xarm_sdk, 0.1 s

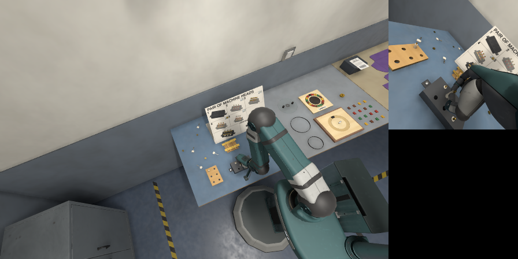R 218 -292 70, 1 0 -100, 43 -90 1, 0, tips 17 35 106, 19 55 108, 7 44 63. Base. Camera 409 46 1205, 6 -50 -87, -98 12 -13
arm.set_servo_cartesian([218.4, -292.2, 70.0, 179.7, -0.4, 25.4])
arm.set_gripper_position(0)
arm.move_thumb(17.3, 35.0, 106.2)
arm.move_index(18.6, 55.1, 108.2)
arm.move_middle(6.6, 44.3, 63.2)
base.move(0.0, 0.0, 0.0)

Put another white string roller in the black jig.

arm.set_servo_cartesian([197.3, -285.8, 60.9, 180.2, 0.1, 22.9])
arm.move_thumb(18.5, 40.3, 103.9)
arm.move_index(19.7, 49.5, 105.6)
arm.move_middle(6.6, 44.4, 63.2)
